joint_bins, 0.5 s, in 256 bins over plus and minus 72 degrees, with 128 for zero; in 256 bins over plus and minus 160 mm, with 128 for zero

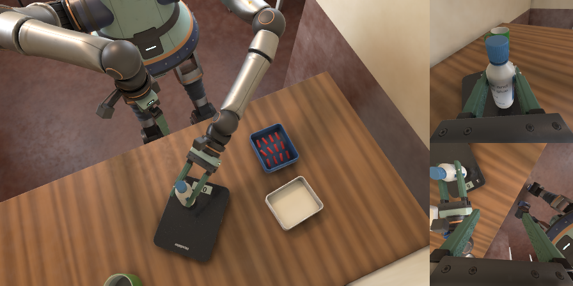R joints 136 11 -120 71 -42 90 118, 462 -66 257, 1 1 -100, -94 -34 -1, 80. L joints 93 19 -108 73 140 -6 137, 633 -80 118, 51 -79 -34, -84 -55 0, 41. Torso joints 335. Camera 860 -27 937, -38 10 -92, 39 92 -6

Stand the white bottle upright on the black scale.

130 130 128 131 128 128 129 255 113 108 142 88 125 119 119 112 128
